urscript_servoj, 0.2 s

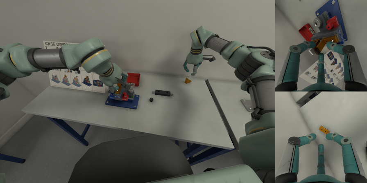R joints 96 44 -94 60 -140 113 53, 617 -468 103, 7 -27 -96, -25 93 -28, 32, tips 0 -24 147, 21 12 146, -21 12 146. L joints 101 25 -86 122 -142 105 -132, 494 28 174, 50 -16 -85, -81 25 -53, 36, tips 0 26 147, 23 -13 147, -23 -13 147. Torso joints 318. Base. Camera 106 -14 504, 68 -10 -72, -15 -99 0
servoj([1.6761, 0.7743, -1.6397, 1.0558, -2.4429, 1.9770, 0.9235]) # right
rq_move(198) # right
set_thumb([0.000, -0.024, 0.147]) # right
set_index([0.021, 0.012, 0.146]) # right
set_middle([-0.021, 0.012, 0.146]) # right
servoj([1.7579, 0.4431, -1.4943, 2.1343, -2.4727, 1.8298, -2.3113]) # left
rq_move(191) # left
set_thumb([0.000, 0.026, 0.147]) # left
set_index([0.023, -0.013, 0.147]) # left
set_middle([-0.023, -0.013, 0.147]) # left
set_torso([0.318])
set_base([0.000, 0.000, 0.0000])

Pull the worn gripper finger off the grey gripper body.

set_thumb([0.000, -0.023, 0.146]) # right
set_index([0.020, 0.011, 0.146]) # right
set_middle([-0.021, 0.011, 0.146]) # right
servoj([1.7544, 0.4442, -1.4967, 2.1354, -2.4761, 1.8268, -2.3101]) # left
set_index([0.022, -0.012, 0.147]) # left
set_base([0.000, 0.000, -0.0004])
